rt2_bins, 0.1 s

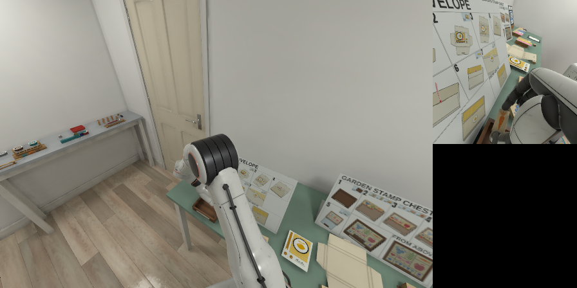R 539 -53 89, 13 -28 -95, -75 -65 9, 30, tips 22 31 176, 22 100 178, 9 65 89, -14 61 79, -31 59 73. Base. Camera 27 131 844, 78 -24 -57, -29 -96 0

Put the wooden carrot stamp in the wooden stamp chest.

0 136 134 125 120 121 127 228 128 128 128 128 128 128 128 128 128 128 128 128 128 128 128 128 128 128
